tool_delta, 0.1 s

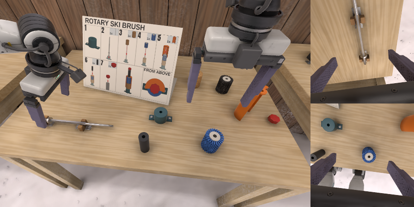R 158 277 260, 0 100 0, 99 0 -11, 128. L -333 375 317, -37 93 4, -11 0 -99, 128. Camera 486, 0 75 66, 100 0 0

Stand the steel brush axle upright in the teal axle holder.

R500500500 L510500522500500500460
